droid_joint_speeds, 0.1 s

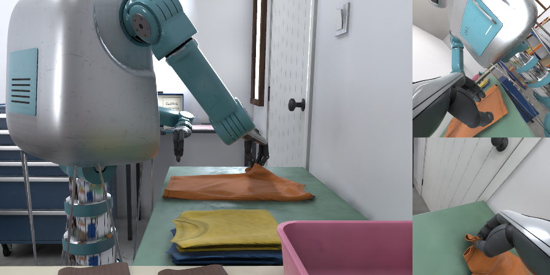R joints 36 20 -46 88 3 -78 71, 546 -165 823, 4 8 -100, 90 -43 0, 0, tips 14 43 122, 20 56 125, 3 55 124. L joints 50 13 -60 52 115 -96 -107, 359 30 852, -41 -40 -82, 56 60 -57, 35, tips 15 -22 124, 21 -72 125, 4 -72 125. Torso joints 348. Base. Camera -451 -872 1097, 72 68 -15, 69 -73 1

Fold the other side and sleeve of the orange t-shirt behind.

[-0.13, 0.14, 0.16, 0.36, 0.04, -0.10, 0.15, 1.00, 0.000, 0.000, 0.000, 0.000, 0.000, 0.000, 0.000, 0.000, 0.000, 0.00, 0.00, 0.00, 0.01, 0.00, 0.00, 0.00, 0.63, 0.000, 0.000, 0.000, 0.000, 0.000, 0.000, 0.000, 0.000, 0.000, 0.000, 0.000, 0.000, 0.00]
